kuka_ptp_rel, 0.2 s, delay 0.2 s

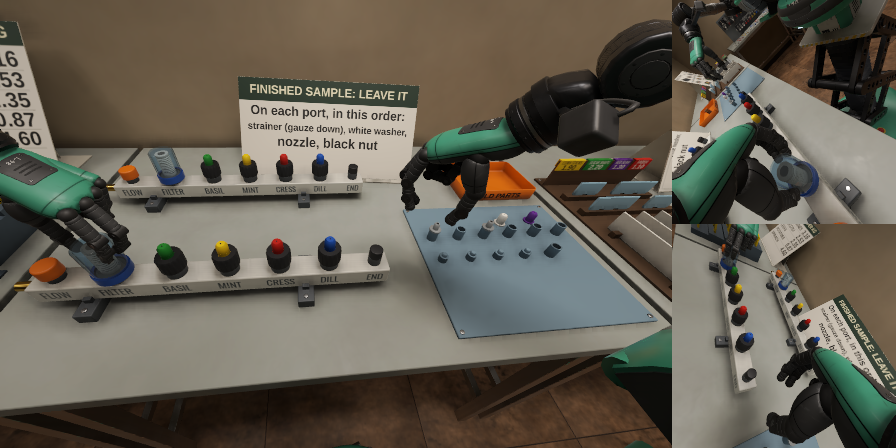R joints 74 103 -46 137 106 -62 4, 371 -261 174, 0 0 -100, 82 57 0, 42, tips 15 18 124, 24 75 125, 6 75 125, -10 40 66, -21 39 59. L joints 114 53 -105 85 137 -86 -88, 484 205 113, 0 -1 -100, 45 89 -1, 40, tips 14 -20 124, 25 -74 125, 6 -75 125, -10 -42 56, -22 -41 51. Torso joints 220. Base. Head -19 36. Camera 150 -29 408, 67 -26 -69, -32 -95 5

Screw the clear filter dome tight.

R: PTP_REL {A1 0.01, A2 -0.11, A3 0.10, A4 0.06, A5 -0.09, A6 -0.10, A7 0.18}
R: GRIP(42.6)
L: PTP_REL {A1 -1.35, A2 -3.86, A3 1.20, A4 -3.78, A5 -1.39, A6 -6.78, A7 -9.52}
L: GRIP(24.6)
